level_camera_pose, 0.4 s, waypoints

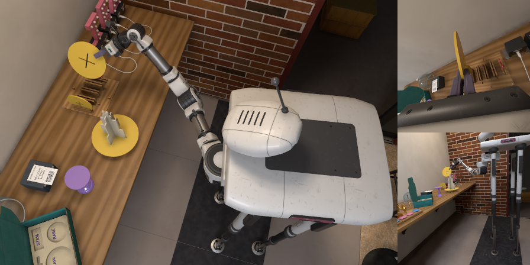R -396 1152 918, -82 56 -7, 21 42 88, 4. Base. Camera 2317, 4 90 43, 100 -5 0
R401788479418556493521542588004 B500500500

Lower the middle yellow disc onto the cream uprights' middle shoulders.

R412782454415538464511580559000
